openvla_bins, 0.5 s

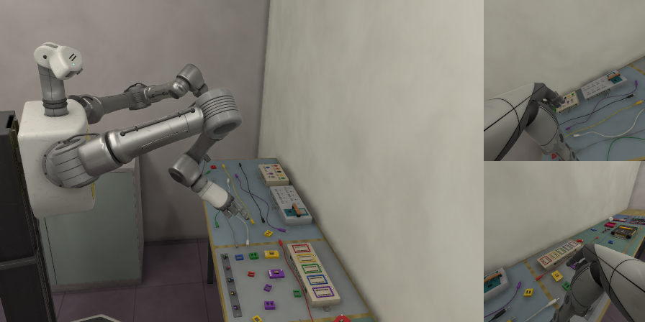R -27 169 1376, 41 56 72, 66 35 -66, 73, tips 9 -10 133, 17 112 134, 7 47 80, -11 43 71. L -106 -148 1636, -6 90 42, -92 12 -38, 104, tips 9 10 133, 25 -112 135, 7 -113 135, -11 -113 131. Base. Camera 901, 5 -90 -42

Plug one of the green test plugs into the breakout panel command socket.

129 129 127 129 128 128 182 128 128 128 128 128 128 128 128 128 128 128 128 129 128 127 128 128 128 255 128 128 128 128 128 128 128 128 128 128 128 128 145 176 142
